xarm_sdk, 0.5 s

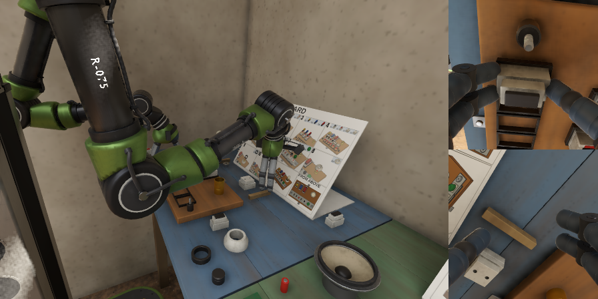R 512 -152 893, 0 0 -100, -77 -63 0, 57, tips 0 -38 145, 12 36 147, -12 36 147. L 299 138 866, -2 -11 -99, 100 -8 -2, 37, tips 0 27 144, 12 -27 146, -12 -28 146. Base. Camera 73 -599 1226, 49 79 -36, 85 -52 3
right.set_servo_cartesian([512.2, -152.3, 893.4, 179.8, 0.0, -50.7])
right.set_gripper_position(381)
right.move_thumb(0.0, -37.5, 145.5)
right.move_index(11.5, 36.2, 146.7)
right.move_middle(-11.5, 36.1, 146.6)
left.set_servo_cartesian([298.9, 138.0, 865.7, -179.1, 6.6, 85.8])
left.set_gripper_position(252)
left.move_thumb(0.0, 27.1, 144.1)
left.move_index(11.5, -27.4, 145.8)
left.move_middle(-11.5, -27.5, 146.1)
base.move(0.0, 0.0, 0.0)

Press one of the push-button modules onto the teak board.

right.set_servo_cartesian([512.5, -152.2, 893.2, 179.7, 0.0, -50.7])
right.set_gripper_position(384)
right.move_thumb(0.0, -37.4, 145.2)
right.move_index(11.5, 36.4, 146.5)
right.move_middle(-11.5, 36.4, 146.6)
left.set_servo_cartesian([298.0, 138.0, 860.2, -178.9, 6.1, 85.8])
left.set_gripper_position(152)
left.move_thumb(0.0, 4.7, 135.8)
left.move_index(11.5, -9.8, 140.6)
left.move_middle(-11.5, -9.8, 140.9)
base.move(0.2, -0.1, 0.0)
